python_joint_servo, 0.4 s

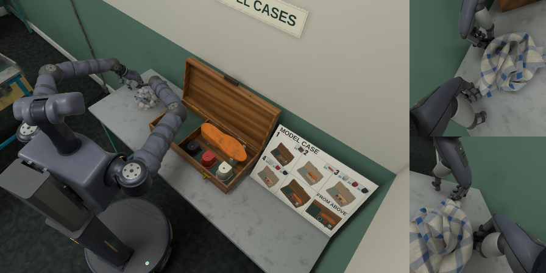R joints 89 1 -107 56 76 -42 38, 683 82 28, 2 1 -100, 88 47 3, 0, tips 14 39 125, 23 49 125, 4 49 125, -12 47 122, -28 49 109. L joints 96 36 -118 66 107 -41 -21, 682 252 19, 0 21 -98, -72 68 15, 29, tips 15 -24 124, 21 -68 125, 4 -69 125, -13 -70 122, -28 -72 109. Torso joints 606. Base. Camera -206 -612 1122, 54 24 -81, 41 -91 0
right.servo_j([1.556, 0.023, -1.872, 0.979, 1.322, -0.734, 0.667])
right.gripper.move(0.000)
right.move_thumb(0.014, 0.039, 0.125)
right.move_index(0.023, 0.049, 0.125)
right.move_middle(0.004, 0.049, 0.125)
right.move_ring(-0.012, 0.047, 0.122)
right.move_little(-0.028, 0.049, 0.109)
left.servo_j([1.675, 0.629, -2.051, 1.156, 1.860, -0.712, -0.375])
left.gripper.move(0.029)
left.move_thumb(0.015, -0.024, 0.124)
left.move_index(0.021, -0.068, 0.125)
left.move_middle(0.004, -0.069, 0.125)
left.move_ring(-0.013, -0.070, 0.122)
left.move_little(-0.028, -0.072, 0.109)
torso.move(0.606)
base.move(0.000, 0.000, 0.000)

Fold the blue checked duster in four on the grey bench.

right.servo_j([1.620, 0.097, -1.878, 1.033, 1.253, -0.852, 0.900])
right.move_thumb(0.017, 0.059, 0.117)
right.move_index(0.020, 0.038, 0.120)
right.move_middle(0.004, 0.043, 0.122)
right.move_little(-0.028, 0.048, 0.109)
left.servo_j([1.665, 0.622, -2.052, 1.144, 1.863, -0.715, -0.381])
left.gripper.move(0.032)
left.move_index(0.021, -0.074, 0.127)
left.move_middle(0.004, -0.070, 0.125)
left.move_little(-0.027, -0.072, 0.109)
